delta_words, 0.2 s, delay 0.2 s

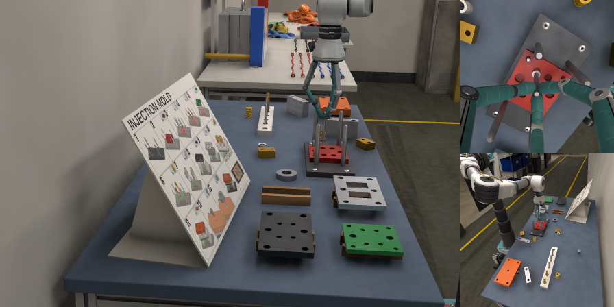R 259 406 1493, 1 100 0, 100 -1 -9, 3, tips 0 -9 199, 6 4 199, -6 4 199. Base. Camera 532, 0 33 94, 100 -1 0

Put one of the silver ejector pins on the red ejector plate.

R down 5 tipaway 0 close 3t500509496i488493494m512493494 B500500500
